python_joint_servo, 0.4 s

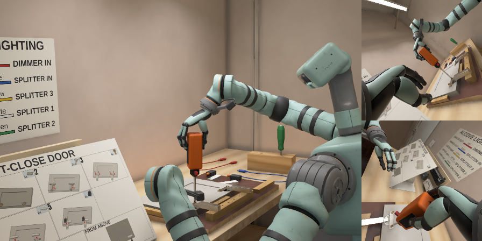R joints 112 35 -58 90 110 -88 61, 510 97 222, -3 6 -100, 67 74 2, 36, tips 14 14 104, 18 62 105, 3 62 105. L joints 17 48 33 124 126 -83 -2, 444 289 147, 39 -51 -77, -47 61 -64, 22, tips 13 -22 104, 18 -56 105, 4 -57 106. Torso joints 163. Base. Camera -233 1136 490, 60 -79 -15, -80 -60 -2
right.servo_j([1.959, 0.610, -1.021, 1.564, 1.916, -1.529, 1.072])
right.gripper.move(0.036)
right.move_thumb(0.014, 0.014, 0.104)
right.move_index(0.018, 0.062, 0.105)
right.move_middle(0.003, 0.062, 0.105)
left.servo_j([0.290, 0.841, 0.578, 2.172, 2.200, -1.441, -0.040])
left.gripper.move(0.022)
left.move_thumb(0.013, -0.022, 0.104)
left.move_index(0.018, -0.056, 0.105)
left.move_middle(0.004, -0.057, 0.106)
torso.move(0.163)
base.move(0.000, 0.000, 0.000)

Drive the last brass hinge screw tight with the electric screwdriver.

right.servo_j([2.018, 0.595, -1.043, 1.532, 1.929, -1.556, 1.155])
right.gripper.move(0.021)
right.move_thumb(0.016, 0.049, 0.092)
right.move_index(0.017, 0.039, 0.098)
right.move_middle(0.004, 0.050, 0.101)
left.servo_j([0.288, 0.840, 0.580, 2.173, 2.202, -1.441, -0.040])
left.move_thumb(0.013, -0.022, 0.105)
